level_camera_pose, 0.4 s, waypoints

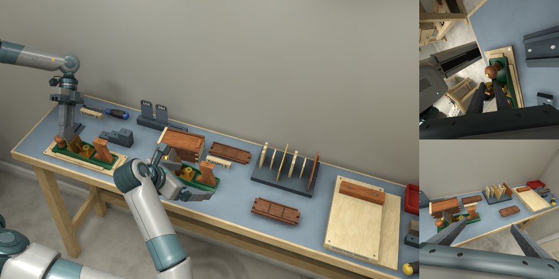R -11 963 759, 55 67 50, 67 0 -74, 128. L -483 1112 1076, -2 70 -72, 42 66 63, 24. Base. Camera 1200, 3 72 69, 100 -4 0
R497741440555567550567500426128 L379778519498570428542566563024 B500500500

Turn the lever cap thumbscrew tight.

L379777519510586450541542581000 B500499500
